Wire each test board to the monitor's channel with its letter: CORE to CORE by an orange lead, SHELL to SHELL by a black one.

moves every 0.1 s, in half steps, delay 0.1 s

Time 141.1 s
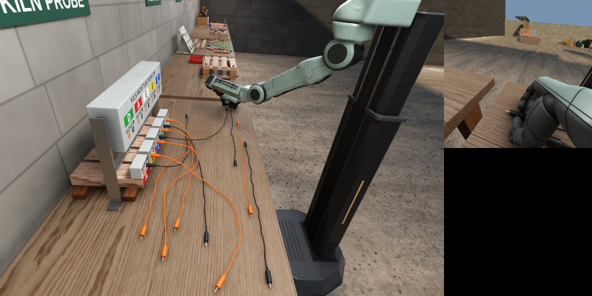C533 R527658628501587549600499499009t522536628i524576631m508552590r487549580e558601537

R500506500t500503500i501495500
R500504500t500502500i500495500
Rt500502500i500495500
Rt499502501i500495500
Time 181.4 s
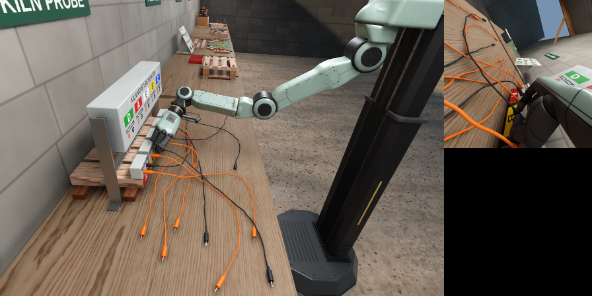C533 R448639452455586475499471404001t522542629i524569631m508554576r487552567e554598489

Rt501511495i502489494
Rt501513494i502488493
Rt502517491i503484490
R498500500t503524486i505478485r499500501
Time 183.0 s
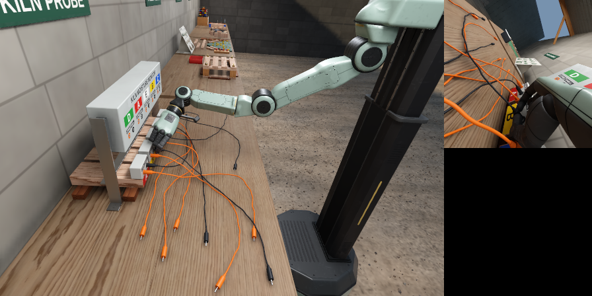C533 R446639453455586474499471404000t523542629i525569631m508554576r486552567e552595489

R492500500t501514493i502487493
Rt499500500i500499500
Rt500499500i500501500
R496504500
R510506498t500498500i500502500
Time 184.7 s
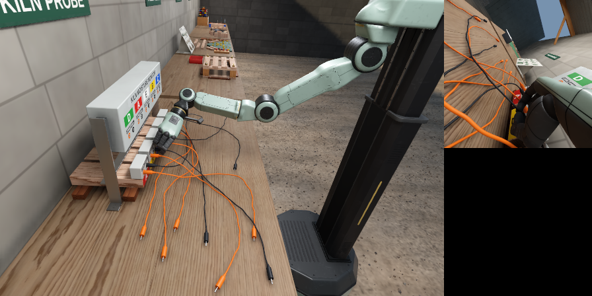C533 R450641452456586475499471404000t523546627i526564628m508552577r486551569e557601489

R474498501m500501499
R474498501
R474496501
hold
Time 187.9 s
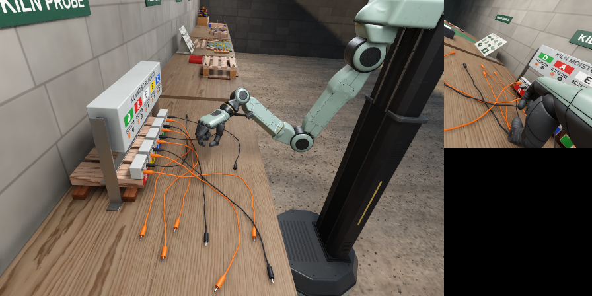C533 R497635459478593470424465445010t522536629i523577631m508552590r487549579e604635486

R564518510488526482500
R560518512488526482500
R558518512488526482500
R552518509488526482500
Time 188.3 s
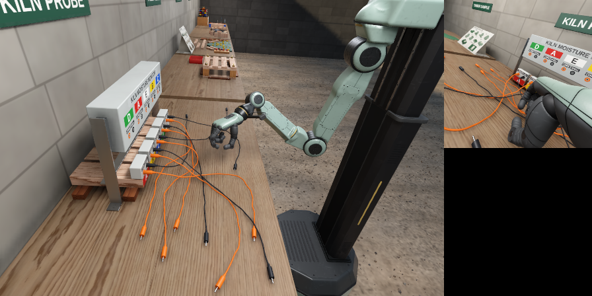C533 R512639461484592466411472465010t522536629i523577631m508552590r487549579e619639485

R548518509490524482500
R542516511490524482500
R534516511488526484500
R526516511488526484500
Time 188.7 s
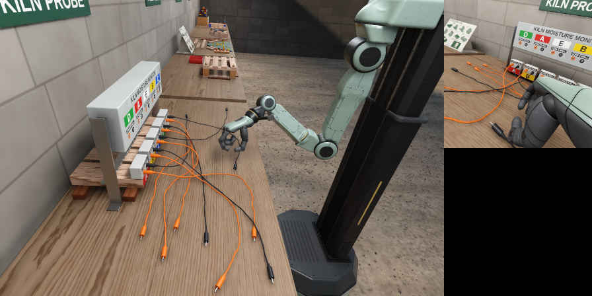C533 R523643464489591460403482486010t522536629i523577631m508552590r487549579e631641483

R520514509488526482500
R514510508490524484500
R508510506492520486500
R504508504494514490500
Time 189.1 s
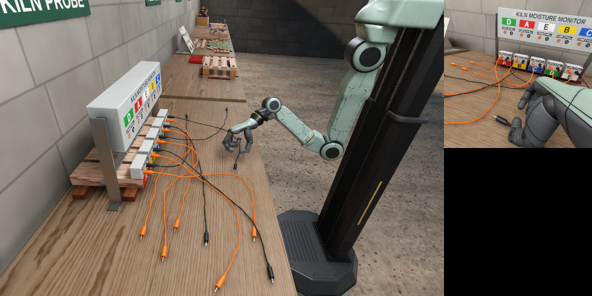C533 R528646466492588454400494507010t522536629i523577631m508552590r487549579e637641482

R502504504498508494500
hold
hold
R500500500500500500500
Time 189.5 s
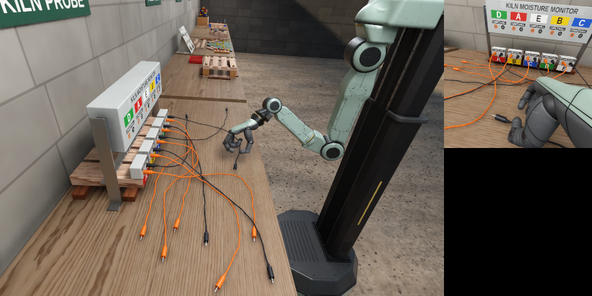C533 R528647466493588452401500515010t522536629i523577631m508552590r487549579e637641482

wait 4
R498508488
R497518476
R497530464500502500500
R497540456498502500500
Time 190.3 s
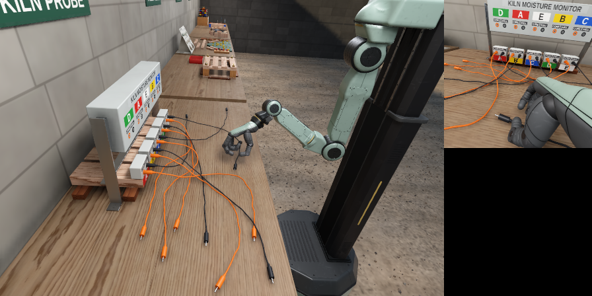C533 R528650463493588452401500515010t522536629i523577631m508552590r487549579e638641482

R497538466
R499532480t500501500i500498500
R498524492500502500500t500504500i501495500
R498516498i501494500
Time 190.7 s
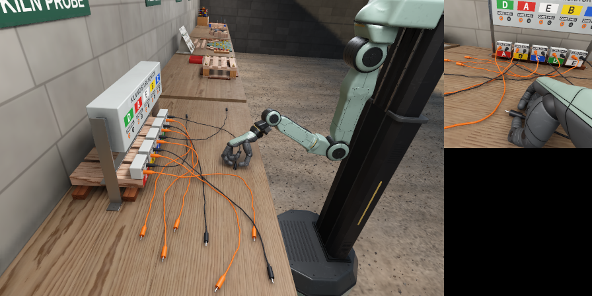C533 R527658456493587452401500515009t522536629i523576631m508552590r487549579e642641482

R500506500i501494500
Ri500494500
Rt499501500i500494500
Rt499497500i500499499
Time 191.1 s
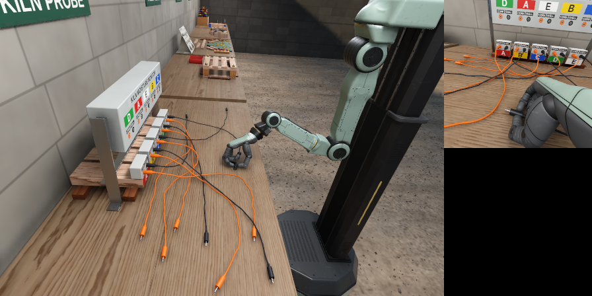C533 R527658456492587452401500516002t523539629i524569631m508552590r487549579e643641482

Rt500503498i501496497m500500498r500500499
Rt501509495i502492494m500500496r500500496
Rt501513494i502488493
R500502500t501510496i502491496m500500496r500500496
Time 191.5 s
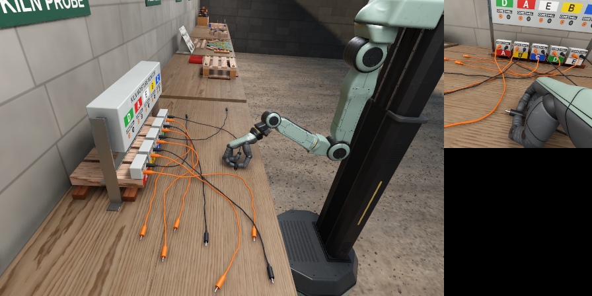C533 R527659456492587452401500516000t523540627i525567629m508552587r487549577e643641482

Rt500506498i501494498m500500496r500500497
R500498500t500504499i501496499m500500496r500500497
R500492500t500506498i500494498m500500496r500501497
R500480500t500504499i500495498m500500496r500501497
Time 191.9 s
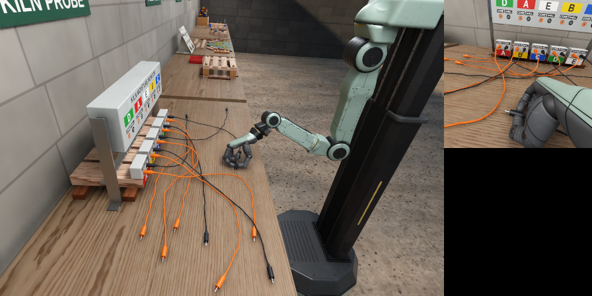C533 R527658456492587452401500516001t523540628i525567630m508552582r487549573e643641482

R498468502500504500500i501496498m500500496r500501497
R498456506500510500500i501496498m500500497r500501497
R498450510500516500500m500501497r500501497
R494448514500524500500r500501498
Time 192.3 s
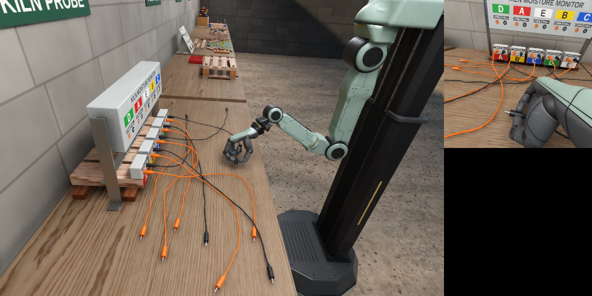C533 R527651457490587452402500521001t522540628i525567631m508553578r486550569e641641482

R486448516500532498500t501505497i501495497r500501499
R476446517500536498500t501507497i501494497m500501499
R465446519500536500500i501493496
R453446519500536500500t501508497i501492496
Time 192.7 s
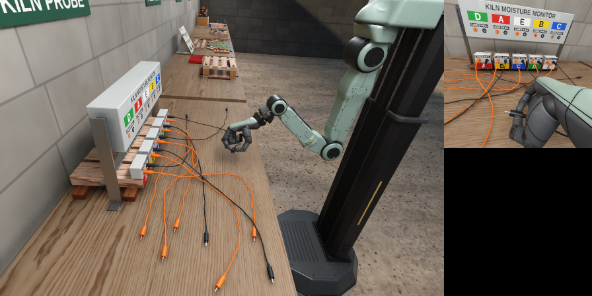C533 R523639461479587456411501545001t522540628i525567630m508554576r486551568e635641482

R445444519500536498500t502509496
R437444518500536498500i502492496
R432444518500534498500t502511496i502490496
R424446518502536498500
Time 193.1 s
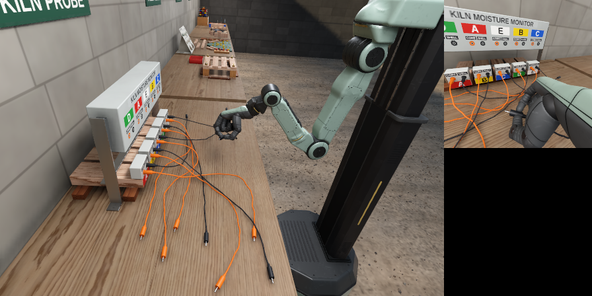C533 R509627466468587463426502568001t523540628i525567630m508554575r486551568e616639479

R420446516502536498500
R418448516500536498500
R414450518500536500500
R412454518502536500500
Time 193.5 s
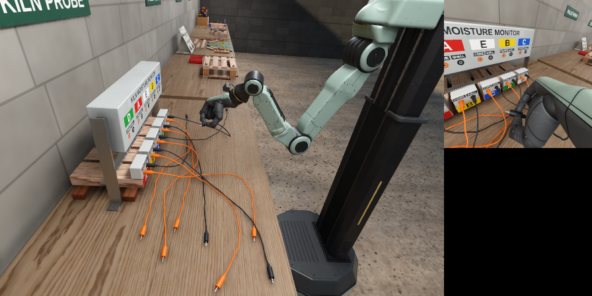C533 R491615470461588473448503585001t523540629i525566631m508554575r486551568e593630473

R412456518502536500500
R412462518500536500500
R414466516500536500500
R420472516500534500500
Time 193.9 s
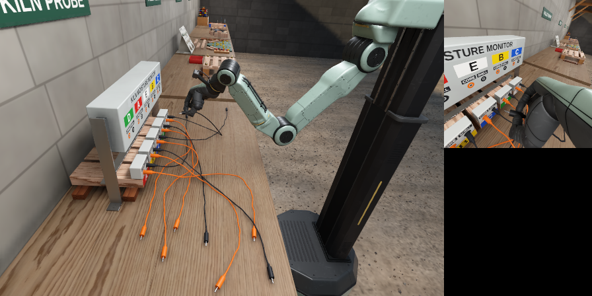C533 R471606474456588484473504596001t523540629i525566631m508554575r486551568e572617468

R424478516502532500500
R430486514502530500500
R434496512500526500500
R444506509500518500500
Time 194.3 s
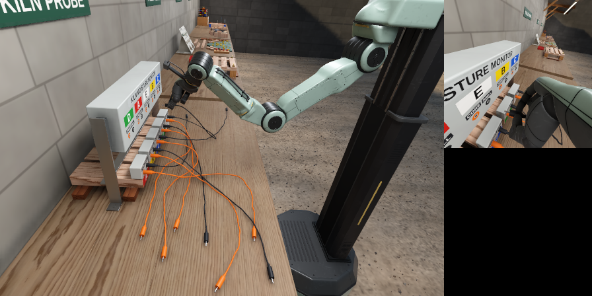C533 R455601478454589496497503600001t523540629i525566631m508554575r486551568e557600465

R456512505500510500500
R470512503500504502500
R484510502
R494508500t502510495i501491495
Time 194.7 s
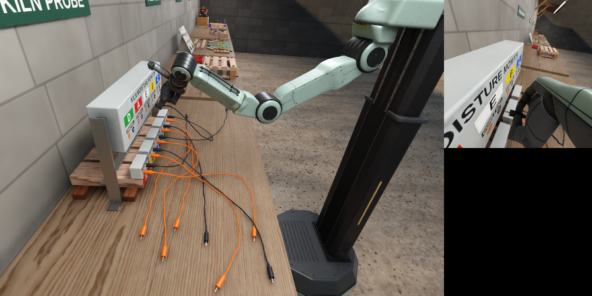C533 R446603479454589499505503600001t523540629i525566631m508554575r486551568e551590464

R498504500500500500500t502507497i501494497r500501499
Rt501505498i500496498
hold
hold
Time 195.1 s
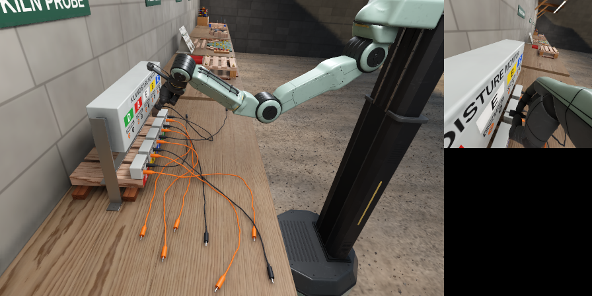C533 R445604479454589500505503600001t523540629i525567631m508554575r486552567e551590464

hold
hold
R496500502t501506497i501494497
R492500502t501507497
R490500502
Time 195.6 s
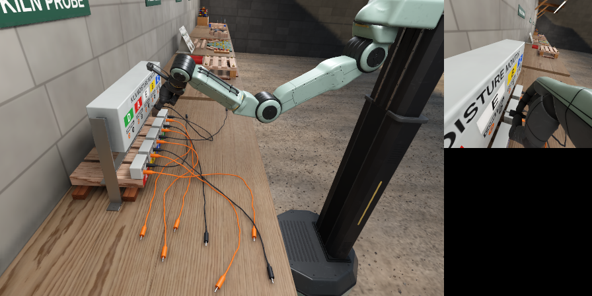C533 R445604480454589499505503600001t523540629i524567631m508554575r486552567e550590464

R488500502i501493496
R488498500
R490498500
R494500500
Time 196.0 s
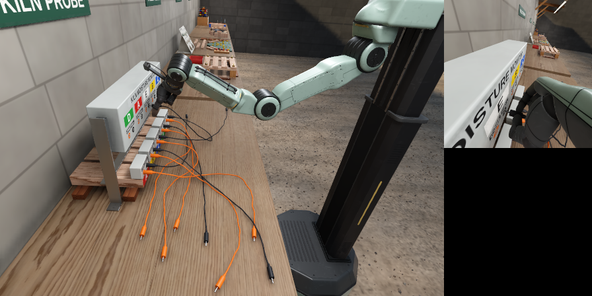C533 R442604480454589499505503600001t523540629i525567631m508554575r486552567e549587464

hold
hold
R498500500t502510495i502491495m500500501r500499501
Rt502512494i502489494
R496500498t502513494i502488494
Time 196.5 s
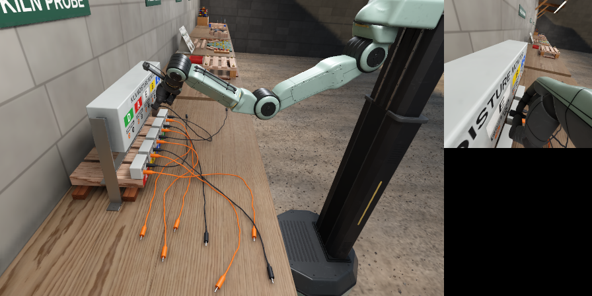C533 R442604480454589499505503600001t523540629i525567631m508554575r486552567e549587464

hold
Rt503514493i503487493
R498500500t503517492i503485491
R494500500t503519490i503482489
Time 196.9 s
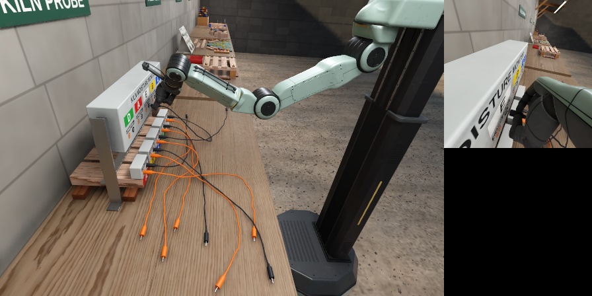C533 R441604480454589499505503600000t523541628i525567631m508554576r486551568e548586464

R492498498t503521488i500479485m500500499
R492500498t505523487i503477484
R492500500t505525485i505476483
hold
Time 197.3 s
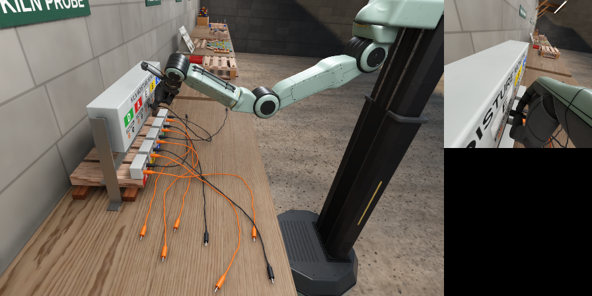C533 R440604479454589499505503600000t522541628i525567631m508554576r486551568e548585464

hold
hold
hold
R494500502t503514493i503487492
Rt500499500i500499500
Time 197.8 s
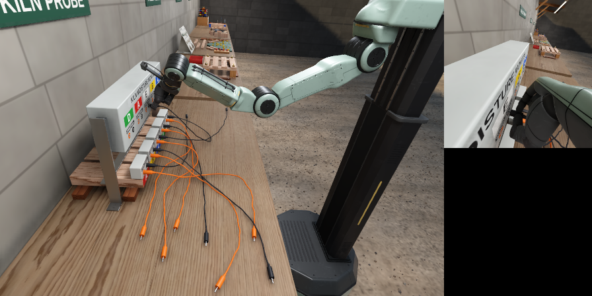C533 R440604479454589499505503600000t522541629i525567631m508554575r486551568e548585464

R494502500i499500500
R496504498t500499500i497501500
R510506498t500499500i499501500
R524506499t501505498i500495497m500498514r500497512
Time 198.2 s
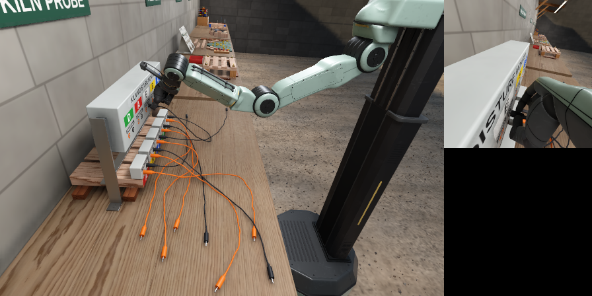C533 R439604480454589499505503600002t521540629i525568632m508554575r486551568e547584464

R530508499500502500500t502513494i503487492m500498511r500497509
R528506499t503521490i504480487m500499505r500499504
Rt503522488i504479486m500500496r500500497
Rt502517491i502483489m500500496
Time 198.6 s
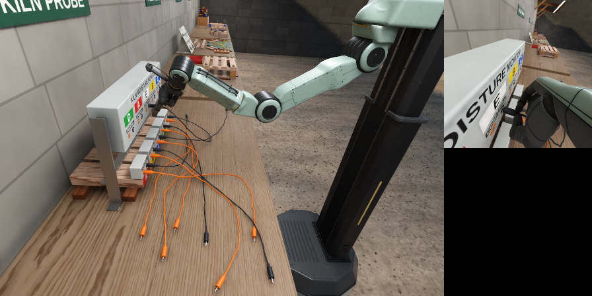C533 R445605479453589500506503600000t523544627i527564630m508552586r487548576e551590464

R502498500t502518490i503482488m500500496r500501497
R500498500m500500496r500501497
R494496500t503519490r500501497
R490496500m500501497r500501497
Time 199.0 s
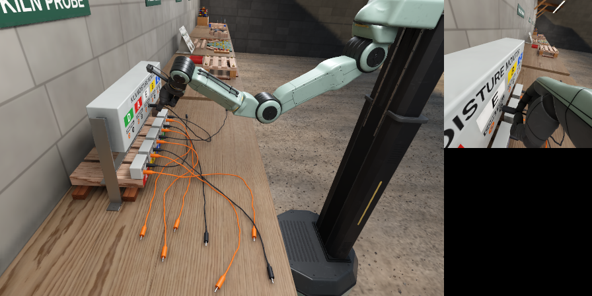C533 R445605479454589500506503600000t523545627i525564629m508552580r486549572e551590464

R486496498t503517492i504483490m500501498r500501497
R482498496t503518490i504481488m500501498
R478500495m500501499r500501498
R476502495t504519490m500501499
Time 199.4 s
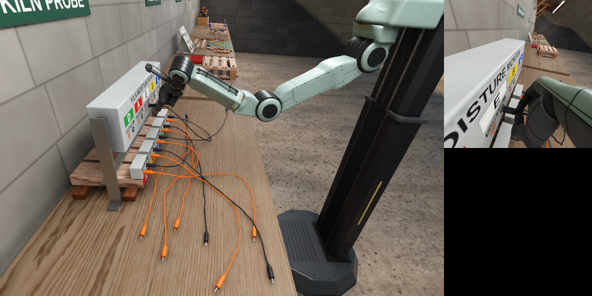C533 R444605479454589500506503600000t521546627i525564630m508553577r486551568e550589464

R476500495
R474498493
R472500495
hold
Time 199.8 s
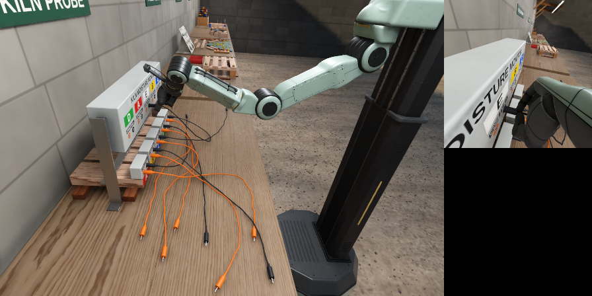C533 R443605479454589500507503600000t519546626i525565630m508554576r486551567e549587464

hold
hold
R480498495t506518491
R488500498t505512494i503487492m500500502r500499503
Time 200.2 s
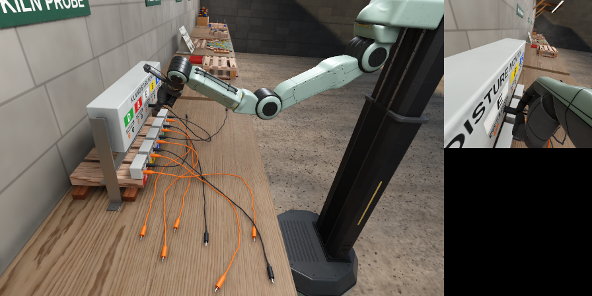C533 R443605479453588500507503600000t519546626i525565630m508554576r486551567e549587464

R494500500t503500499i500501498m500499505r500499506
R500498500t503491502i499511500m500497510r500496509
R502496500t502489503i498512501m500499511r500497509
R502492502t502489502i499512501r500499507
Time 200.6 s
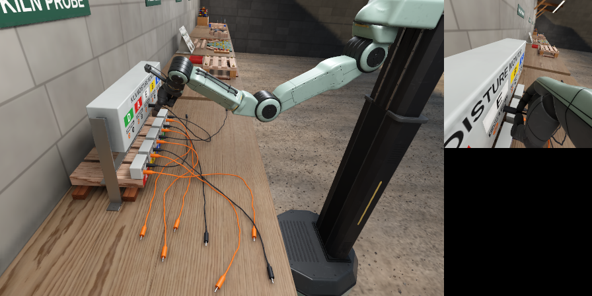C533 R443605479453588500506503600000t522542627i524571629m508552583r487548574e550589464

R506488502t500496501i499504501
R510488500m500500502
R520488491500496500500i500498500
R531484481500492500500t500501500
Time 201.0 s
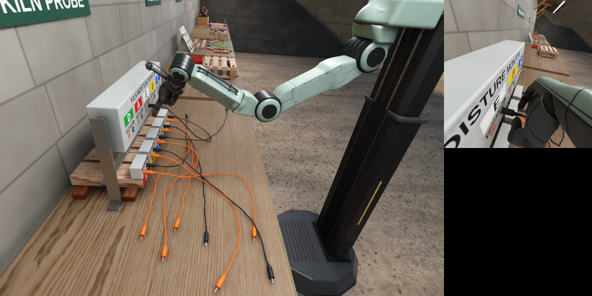C533 R445603479453589500505503600011t522535629i523578631m508552589r487548580e550589464

R545486465500488500500
R557490451500482500500
R568496440500476500500
R572502432500474500500
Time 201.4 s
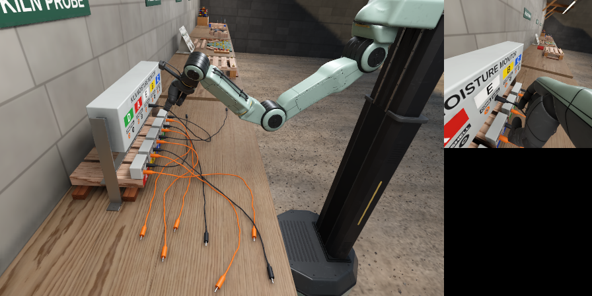C533 R456600470453588494494503600009t522536629i523577631m508552589r487548580e556597461

R572508428500474500500
R572510428500474500500
R572510428500474500500
R572512428500474500500
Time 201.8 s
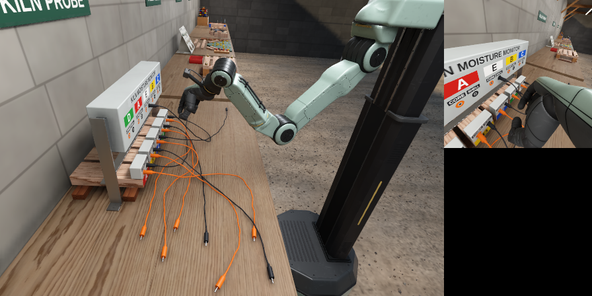C533 R472601454454588485474503596009t522536629i523577631m508552589r487548580e567609457

R574516428500472498500
R572518430500472498500
R572520430500472500500
R572520428500474500500
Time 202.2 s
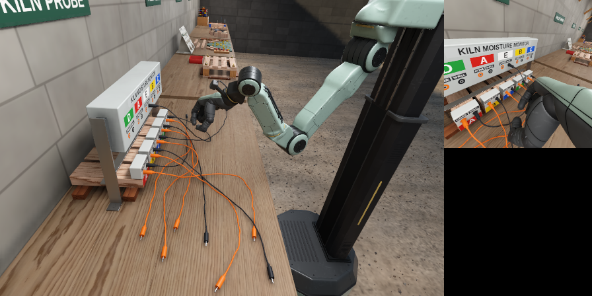C533 R488605438458588476455502589009t522536629i523577631m508552589r487548580e579618453

R572522428500474500500
R572524428500472500500
R572524428498472500500
R570524430498474498500
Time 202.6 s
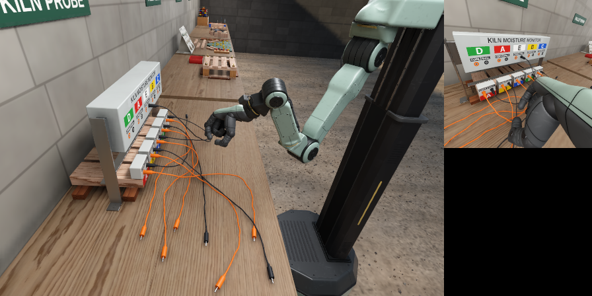C533 R504610422463588469437501578009t522536629i523577631m508552589r487548580e592625451

R570526430500474498500
R570526428500472500500
R570528428500472500500
R570528430500472500500
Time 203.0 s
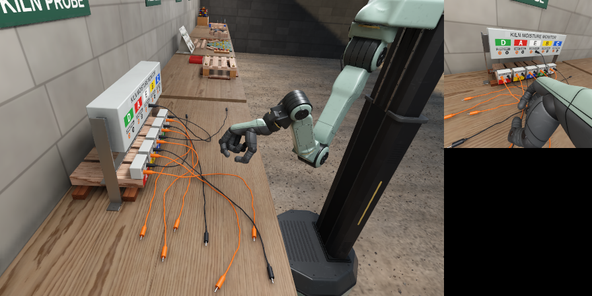C533 R520615406470588462423501564009t522536629i523577631m508552589r487548580e603630451

R570526430498472500500
R572528428498474500500
R572528428500474500500
R570528430500472500500
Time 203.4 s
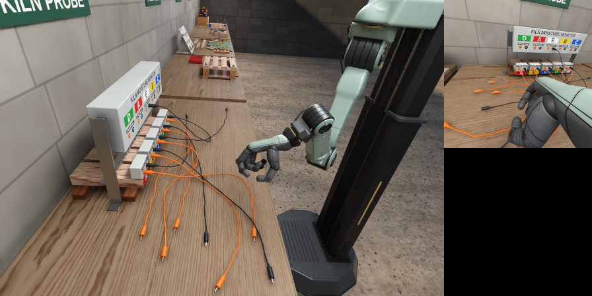C533 R536621390478587457412501547009t522536629i523577631m508552589r487548580e614634452

R570528430498472500500
R570526428498474500500
R570526428500474500500
R570524428500472500500
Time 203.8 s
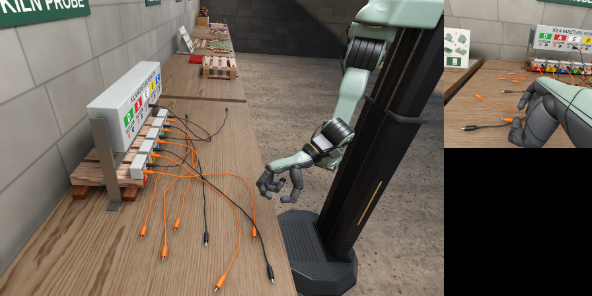C533 R552627373486587454404500528009t522536629i523577631m508552589r487548580e621635453

R570524428498472498500
R568522430498474498500
R564520436500476500500
R556516443500478500500
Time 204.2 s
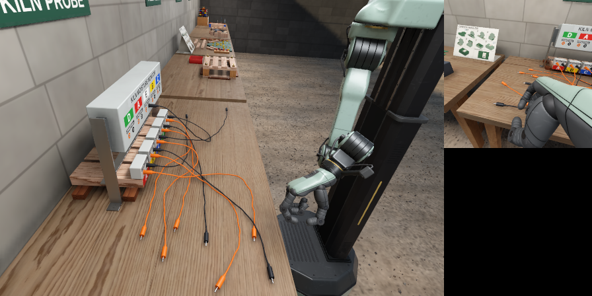C533 R568633358496588452400500508009t522536629i523577631m508552589r487548580e625636451

R539512459498484500500
R523506477498490500500
R508502490
hold
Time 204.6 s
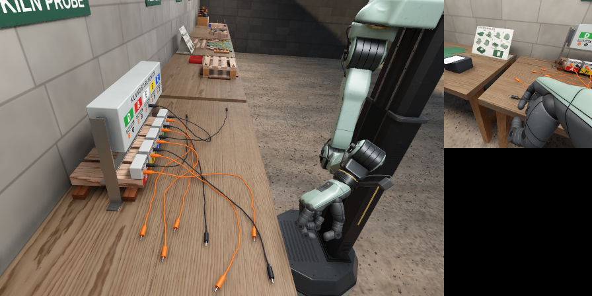C533 R576635350501588452400500498009t522536629i523577631m508552589r487548580e627635450

R500500500
hold
B501500500
B508500500
B521500500
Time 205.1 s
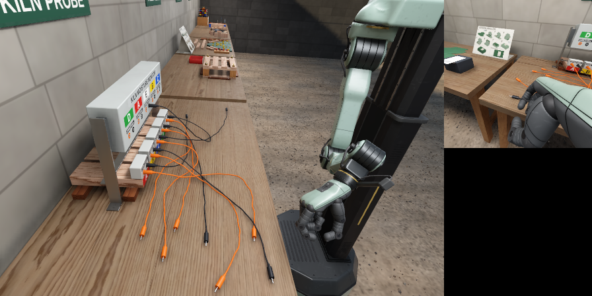C533 R576635350501587452400500498009t522536629i523577631m508552589r487548580e627635450

B534500500
B544500500
B548500500
B545500500
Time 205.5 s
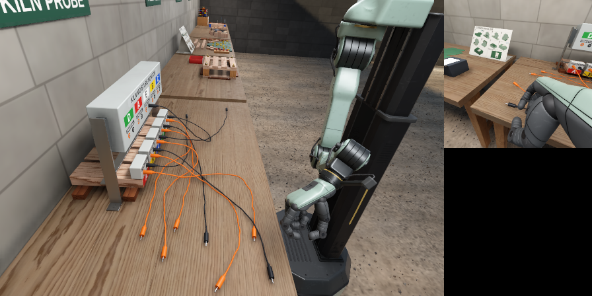C533 R563635350501587452400500498009t522536629i523577631m508552589r487548580e614635450

B537500500
B526500500
B512500500
hold
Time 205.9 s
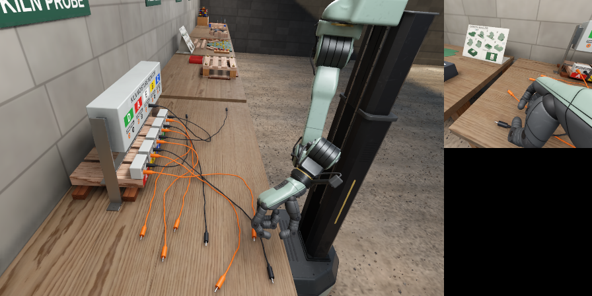C533 R545635350501587452400500498009t522536629i523577631m508552589r487548580e597635450

hold
hold
hold
hold
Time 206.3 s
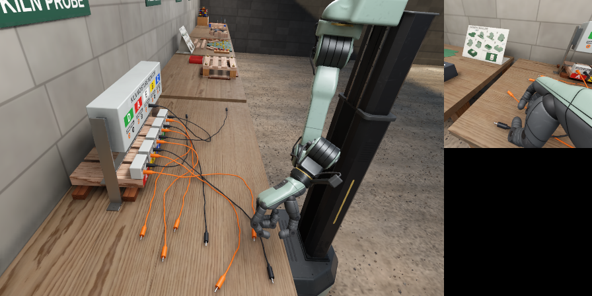C533 R546635350501587451400500498009t522536629i523577631m508552589r487548580e597635450

hold
hold
hold
hold
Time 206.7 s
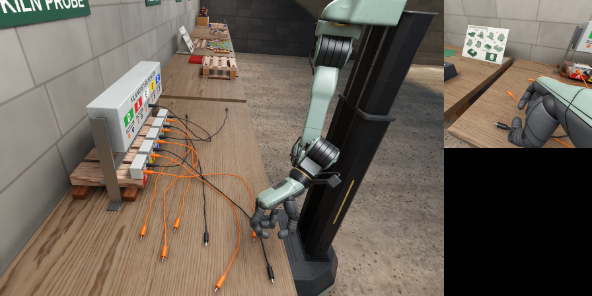C533 R546635350501587451400500498009t522536629i523577631m508552589r487548580e597635450

hold
R500494500e500494500
R500482500e500482500
R500468500e500468500
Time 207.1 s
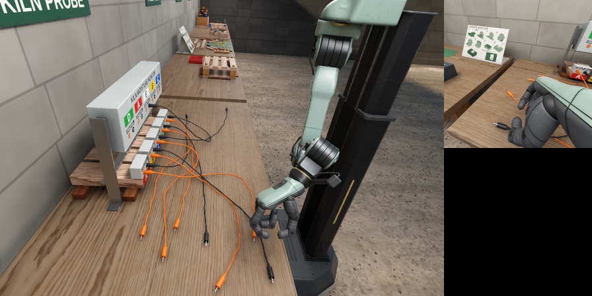C533 R545635350501587452400500498009t522536629i523577631m508552589r487548580e597635450

R500458500e500460498
R500448500e498456494
R500450500e498458496
R500456500e500460498
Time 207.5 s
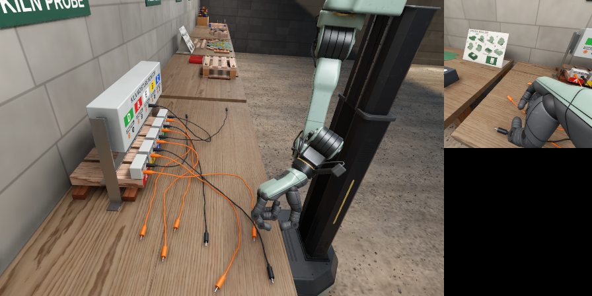C533 R545625350501587451400500498009t522536629i523577631m508552589r487548580e596627449

R500462502e500460500
R500462502e500460502
R500462500e500460502
R500462500e500460502
